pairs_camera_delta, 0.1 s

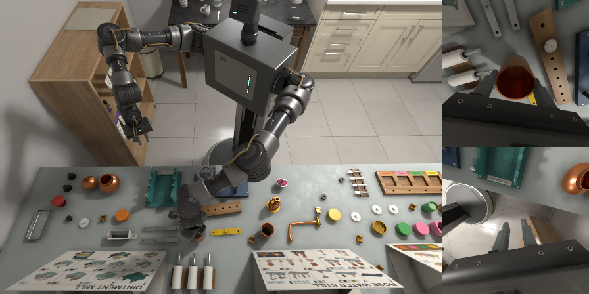R -357 -29 1074, -1 54 84, -88 39 -26, 25. L -100 344 954, -1 54 84, 51 -72 47, 71. Base. Camera 1090, 1 -54 -84

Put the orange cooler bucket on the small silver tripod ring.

R: position x=+0 y=-1 z=+0 rotation rx=+0.0 ry=+0.0 rz=+0.0 | L: position x=+4 y=-49 z=-24 rotation rx=+0.1 ry=-0.1 rz=-0.2 grip=-10 | base forward=+0 left=+0 turn_left=+0.0
